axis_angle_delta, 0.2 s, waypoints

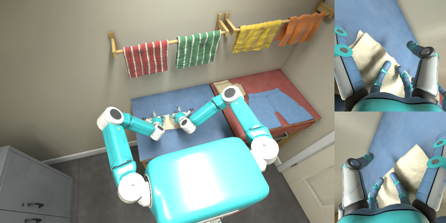R 514 -35 842, 82 10 -56, -57 24 -79, 47, tips 0 -52 124, 98 0 107, 0 8 122, -32 0 123. L 517 100 841, 80 -12 -59, 60 10 80, 46, tips 0 53 124, 97 0 107, 0 -7 121, -31 0 123. Base. Camera -126 147 1868, 55 -10 -83, -25 -97 -5

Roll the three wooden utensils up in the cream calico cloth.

right position: 0.9 -0.1 -0.2; gripper: 5.5; thumb: 0.0 0.1 0.0; index: 0.0 0.0 0.0; middle: 0.0 0.8 0.3; ring: 0.0 0.0 0.0
left position: 0.9 -0.1 -0.1; gripper: 5.2; thumb: 0.0 0.0 0.0; index: 0.0 0.0 0.0; middle: 0.0 -0.6 0.3; ring: 0.0 0.0 0.0
